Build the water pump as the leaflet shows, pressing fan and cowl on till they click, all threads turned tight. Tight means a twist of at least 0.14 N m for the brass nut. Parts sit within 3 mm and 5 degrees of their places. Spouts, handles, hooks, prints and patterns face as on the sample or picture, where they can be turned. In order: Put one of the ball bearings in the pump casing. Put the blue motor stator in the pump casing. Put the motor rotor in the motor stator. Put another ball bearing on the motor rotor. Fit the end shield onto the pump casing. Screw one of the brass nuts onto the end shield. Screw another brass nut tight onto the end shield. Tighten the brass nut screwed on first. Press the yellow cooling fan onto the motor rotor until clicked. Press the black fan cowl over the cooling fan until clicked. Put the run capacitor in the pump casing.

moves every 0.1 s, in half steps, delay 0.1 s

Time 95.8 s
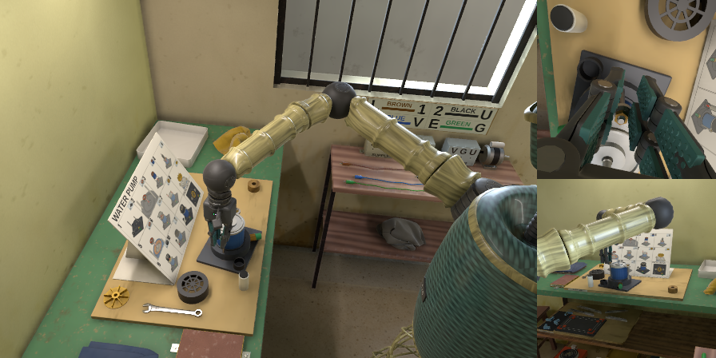C540 R473728454498600495405500530016e563656538

R494498510
R486500486e485506487
R485500469e477504478
R492500475e486500486
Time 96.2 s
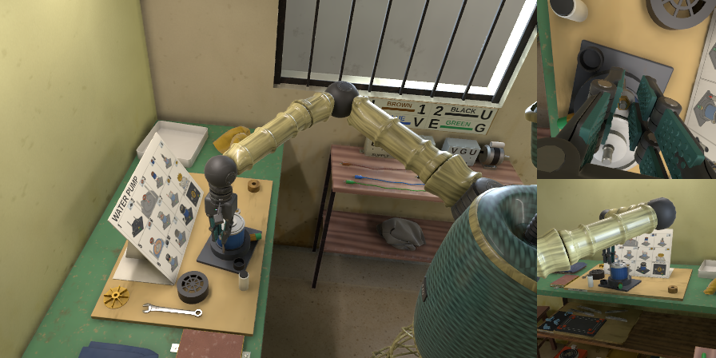C540 R473727455499600495405501530016e561657536

R507500495
R514500514
R514500527
R503500521
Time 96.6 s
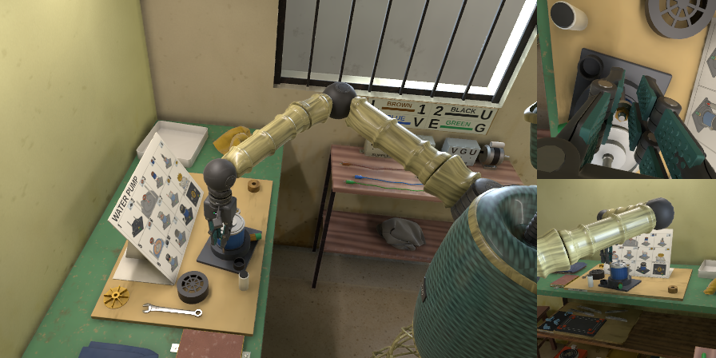C540 R473727455498600495405500530017e563657538

R494500508
R488498487
R487500476
R494500479
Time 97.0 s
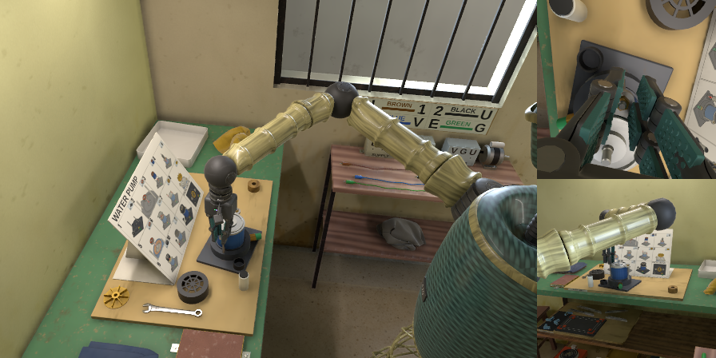C540 R473727455499600495405501530016e562657537

R505500491
R511498509
R512498523
R503498521
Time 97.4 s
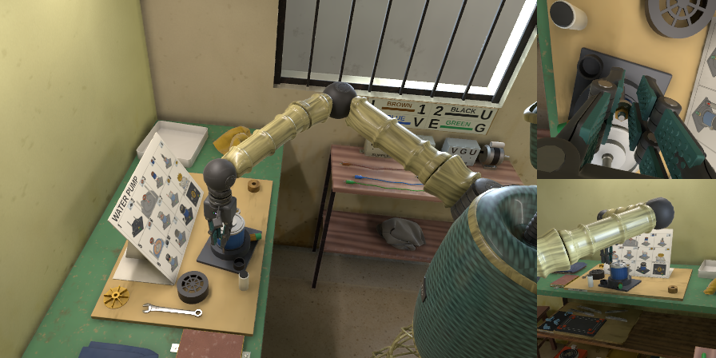C540 R474728455498600495405500530016e563657538

R494500508
R486500488
R487500476
R495500478
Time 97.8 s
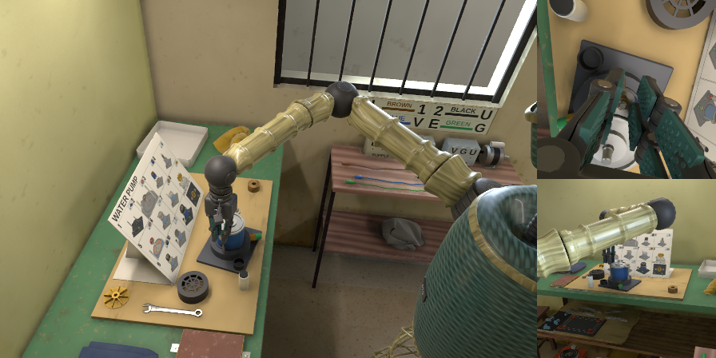C540 R473727455499600495405501530017e562657537

R503500490
R511500509
R513498522e517510520
R509498521e514510517
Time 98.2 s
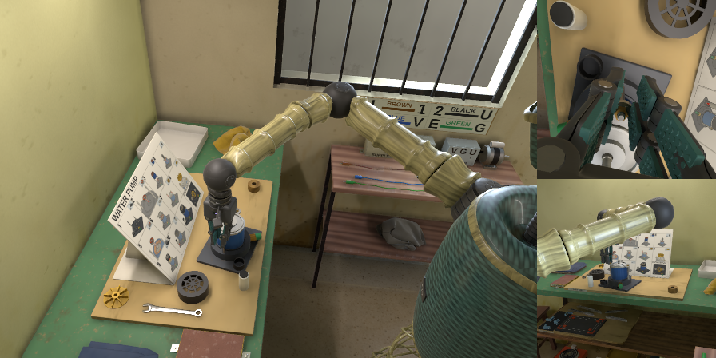C540 R473728455498600495405500530016e563657538

R501500508e502500501
R495500490e491496489
R492500478e486498486
R496500483e491502492
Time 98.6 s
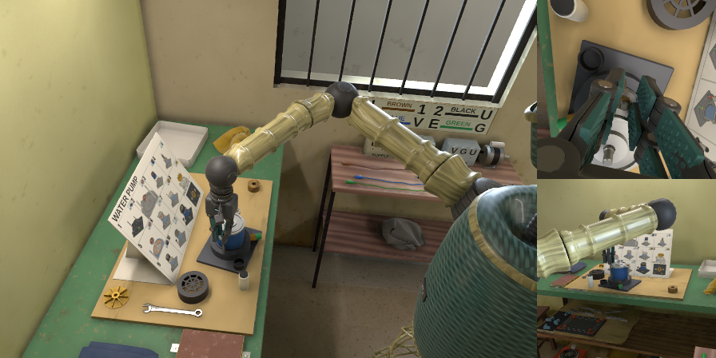C540 R473727455498600495405500530016e562657537

R500500494e497502497
hold
hold
R498498499500500500503
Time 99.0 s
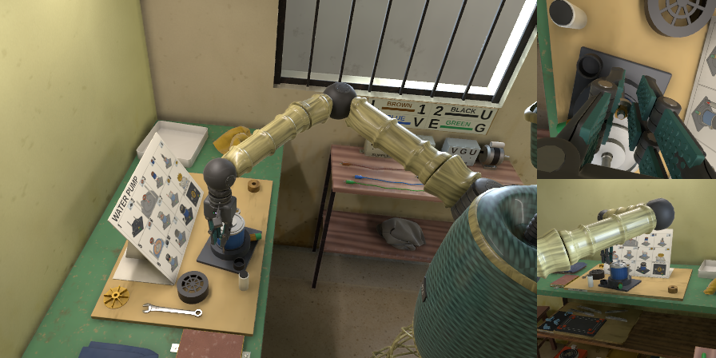C540 R473728454498600495405500530016e562657537

hold
R503500500500494500500
R507500501500460500500
R512500502500432500487
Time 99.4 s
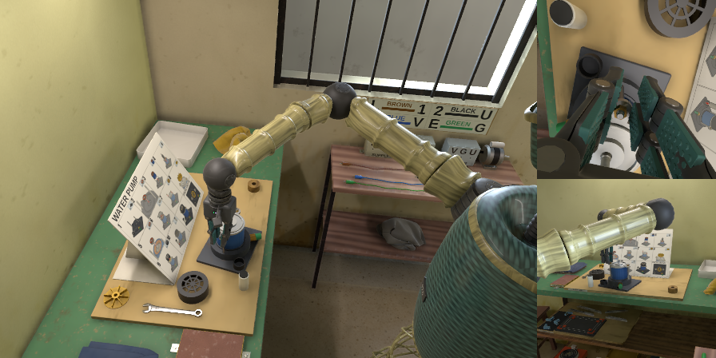C540 R473728454499600495403500525019e562658537

R510500501500448500500
hold
R500500497
R500500497500506500500
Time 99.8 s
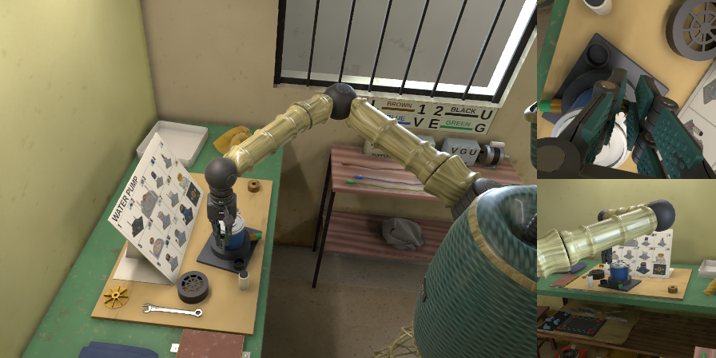C540 R474728454500600495400500495012e562658538

R494500498500538500500
R490500499500574500500
R486500501500590500500e498492496
R486500504500594500500e497492495
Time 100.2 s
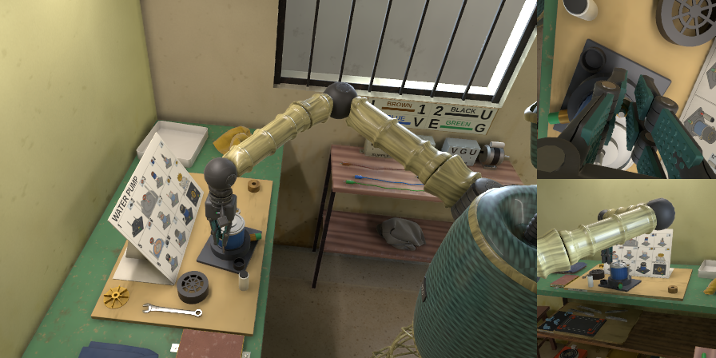C540 R473728454498600495405500530012e562657537

R486500507500594500500e500488497
R491500508499588502500
R493500505500558503500
hold
